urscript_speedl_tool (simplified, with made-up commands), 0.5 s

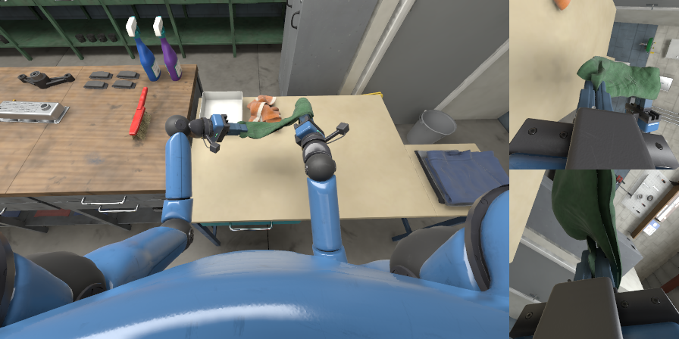R 164 489 482, -4 12 99, -71 -70 6, 8. L -43 569 479, 85 42 31, 43 -90 2, 5. Base. Camera 1596, 0 88 48, 100 0 0

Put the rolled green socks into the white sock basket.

right: speedl(in_tool([-0.006, 0.006, 0.000, 0.01, 0.01, 0.36]), a=5)
right: rq_move(240)
left: speedl(in_tool([-0.014, -0.026, 0.062, -0.04, -0.04, 0.00]), a=5)
left: rq_move(255)
set_base([0.000, 0.000, 0.000])
